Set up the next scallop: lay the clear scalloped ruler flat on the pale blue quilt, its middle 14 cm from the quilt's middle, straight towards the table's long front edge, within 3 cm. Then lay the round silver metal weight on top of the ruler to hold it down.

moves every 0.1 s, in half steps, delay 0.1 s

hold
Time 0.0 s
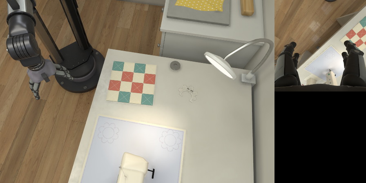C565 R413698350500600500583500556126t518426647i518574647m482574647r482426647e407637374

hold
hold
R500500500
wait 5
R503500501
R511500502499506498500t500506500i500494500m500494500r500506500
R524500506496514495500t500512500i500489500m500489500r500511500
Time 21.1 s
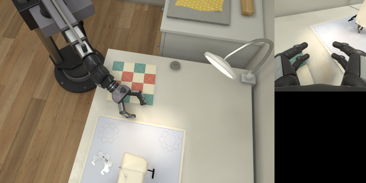C565 R501751347572542445440499420064t518460641i518540641m482540641r482460641e444725403

R558500583500492500500
R558500583500492500500
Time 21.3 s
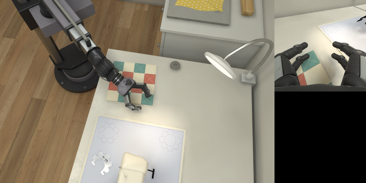C565 R508751356574542447442499418064t518460641i518540641m482540641r482460641e449725410

R560498583499494498500
R562498584499494498500
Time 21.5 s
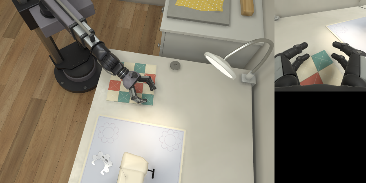C565 R515751366575542449444499417064t518460641i518540641m482540641r482460641e453725417

R561500584502492499500
R562500582502492499500
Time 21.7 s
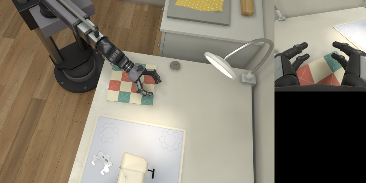C565 R522751375576542451446499416064t518460641i518540641m482540641r482460641e458725424

R564498583499494498500
R565498585499494498500
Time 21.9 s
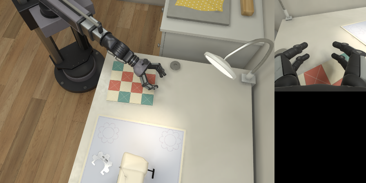C565 R529751384578542453448500414064t518460641i518540641m482540641r482460641e463725431

R564500583500494500500
R562502576500494500500
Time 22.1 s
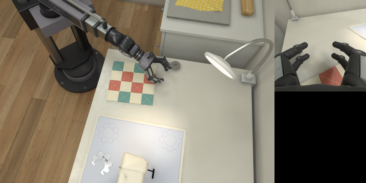C565 R534751391578541454449500414064t518460641i518540641m482540641r482460641e466725435

R557502569
R546506556503496501500
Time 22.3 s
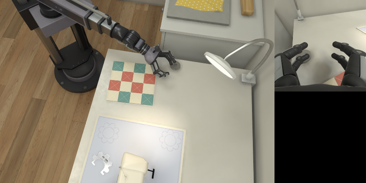C565 R541751400579542455451499413064t518460641i518540641m482540641r482460641e471725441

R538510546504496505500
R525512529502498506500
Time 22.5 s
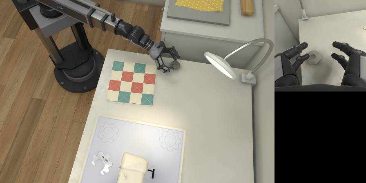C565 R546751406579542457452500412064t518460641i518540641m482540641r482460641e476725446

R517512517502500506500
R506508506
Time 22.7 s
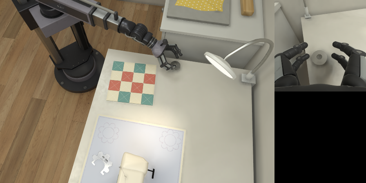C565 R550753410578545457453499412064t518460641i518540641m482540641r482460641e480725449

hold
hold
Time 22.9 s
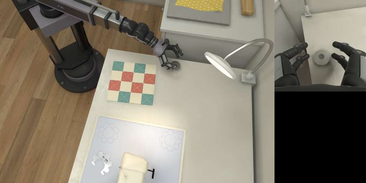C565 R550754411578546458452499412064t518460641i518540641m482540641r482460641e480725449

R502506495503498503500
R505514492504498505500
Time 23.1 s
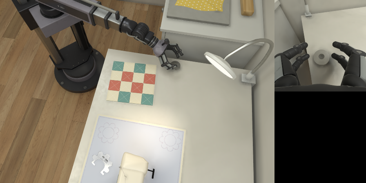C565 R550754411578546458453500412064t518460641i518540641m482540641r482460641e481725448

R508516493505500507500
R505516496505500507500
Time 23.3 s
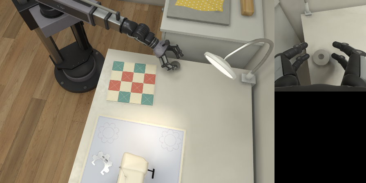C565 R551756410577549459453500412064t518460641i518540641m482540641r482460641e482725447

R501514497505500507500
R501510497502500506500
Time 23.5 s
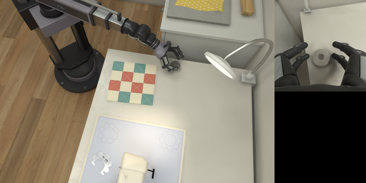C565 R551757410576552460453500412064t518460641i518540641m482540641r482460641e483725446

hold
R500502500
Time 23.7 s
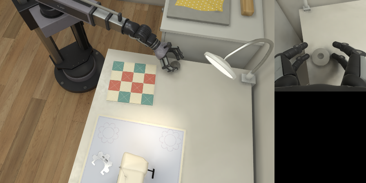C565 R551758409575553460453500412064t518460641i518540641m482540641r482460641e484725446

hold
hold
R501504497503500501500t500502498i500497496m500497496r500503496
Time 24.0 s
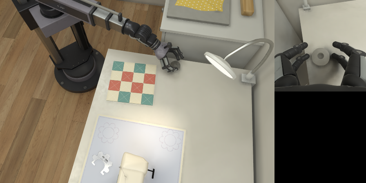C565 R551758409575554461453500412064t518460641i518540641m482540641r482460641e484725446

R505506496t500506493i500491489m500491489r500509489
R507506495501500504500t500512490i500488490m500488490r500512490
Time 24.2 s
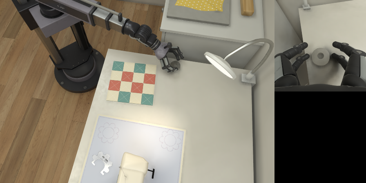C565 R552759409574555461453501412060t518462640i518538639m482538639r482462639e484725445

R508508497501500504500i500490494m500490494r500510494
R506506498i500497498m500502502r500498502
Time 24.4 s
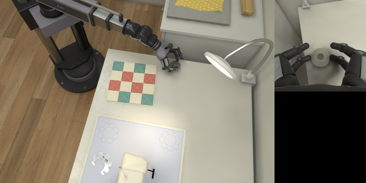C565 R552759409574555461453500412048t518467634i518531632m482533633r482467633e485725445

R505504496501500502500t500503499i500498500
Rt500497505i500498499m500497499r500503499
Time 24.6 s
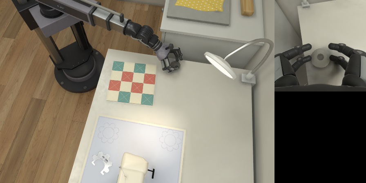C565 R553760409573557462453500412039t518473631i518527631m482534633r482466633e486725444

Rt500494507i500494498m500492497r500508497
Rt500497506i500492497m500489496r500512496
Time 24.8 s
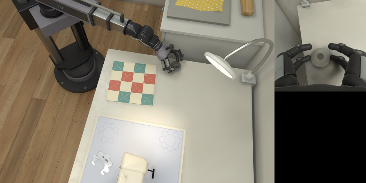C565 R553760408573557462453500412039t518471634i518526630m482533633r482466633e486725444

Rt500500502
R500498500499500498500t500502500r500510497
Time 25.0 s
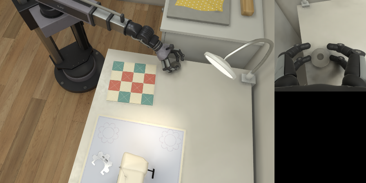C565 R553760408573557462453500412038t518468637i518522629m482533632r482467632e487725444

R500492500498500494500
R498484501495500491500
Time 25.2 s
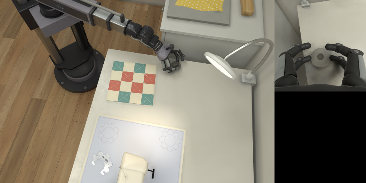C565 R553760408573557462453500412034t518469637i518519628m482533632r482467632e486725444

R496478501494500489500
R499476503493500488500
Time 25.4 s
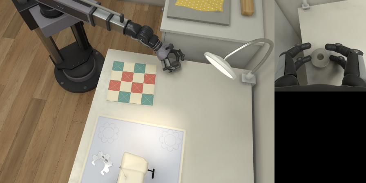C565 R553759408575554461453500412033t518470637i518519628m482533632r482467632e485725444

R498476501493500488500
R498486501
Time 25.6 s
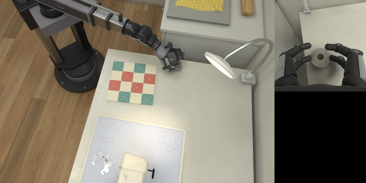C565 R553755408577548459453500412033t518470637i518519628m482533632r482467632e483725446

hold
hold
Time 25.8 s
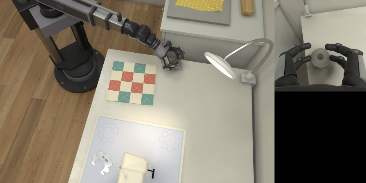C565 R553754408578547459453500412033t518470637i518519628m482533632r482467632e483725446

hold
R493492492499500496500
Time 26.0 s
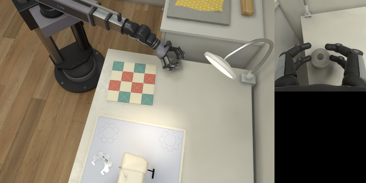C565 R553754408578546459453500412033t518470637i518519628m482533632r482467632e483725446

R480486480495500493500
R462486461495502493500
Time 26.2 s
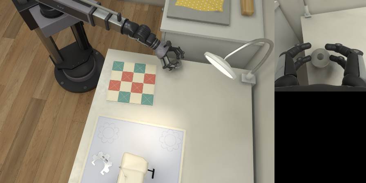C565 R552753408579545458453500412033t518470637i518519628m482532632r482467632e482725445

R447490443
R436496430499504498500
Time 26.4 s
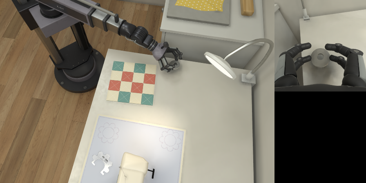C565 R548752404580543457453500412033t518470637i518519628m482532632r482467632e478725443

R430498423500506500500
R428500418500506500500
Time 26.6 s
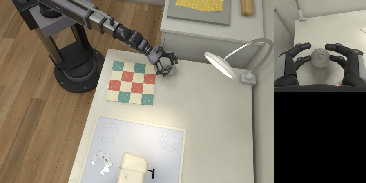C565 R539751394579542456451500413033t518470637i518519628m482532632r482467632e469725434

R430500419500506500500
R428500420500506500500
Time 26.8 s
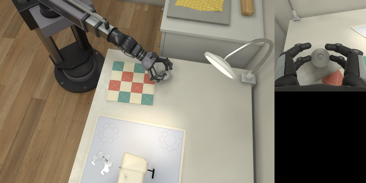C565 R532751385579542454450500414033t518470637i518519628m482532632r482467632e463725427

R431500421500506500500
R430500419498508501500
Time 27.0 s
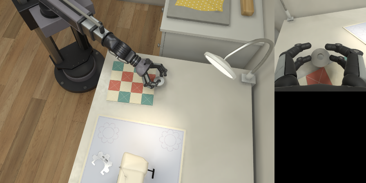C565 R526751378578542453448501414033t518470637i518519628m482532632r482467632e460725424

R429502417498508501500
R431502416500508500500
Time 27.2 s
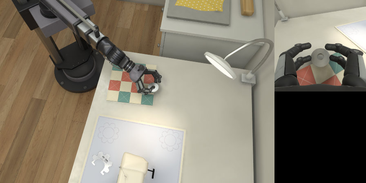C565 R518751369577541451446500416033t518470637i518519628m482532632r482467632e454725417

R433500416500508500500
R433500416500508500500
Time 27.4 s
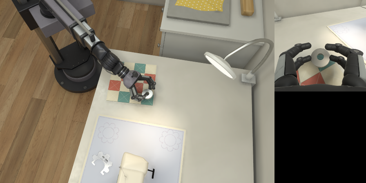C565 R508751357575542449443500418033t518470637i518519628m482532632r482467632e446725407

R434500418500508500500
R436500417500508500500
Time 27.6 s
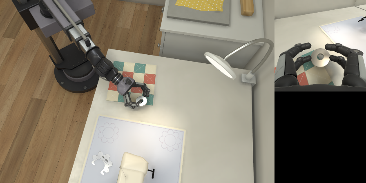C565 R503751350574542447442500419033t518470637i518519628m482532632r482467632e443725403

R435502415500508500500
R438502416500508500500
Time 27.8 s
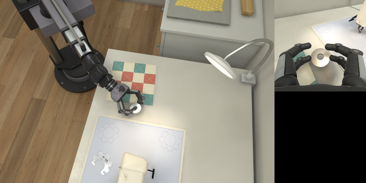C565 R495751341573541445440500420033t518470637i518519628m482532632r482467632e438725396

R439500414500508500500
R440500411500508500500
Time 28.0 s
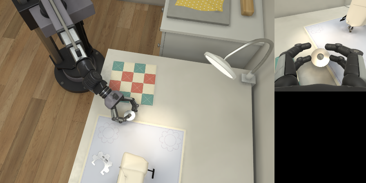C565 R487751329571542443437501422033t518470637i518519628m482532632r482467632e431725385

R440500411498508501500
R446500415498506501500
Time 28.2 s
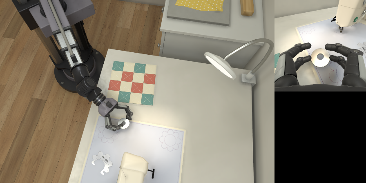C565 R480751319569542441435501424033t518470637i518519628m482532632r482467632e426725376

R448500417500506500500
R453502419
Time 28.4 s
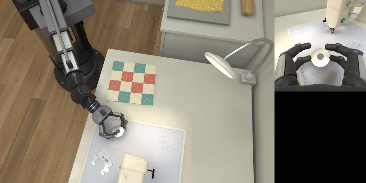C565 R476751312568541440434500425033t518470637i518519628m482532632r482467632e425725372

R461502427500504500500
R467504433501504502500
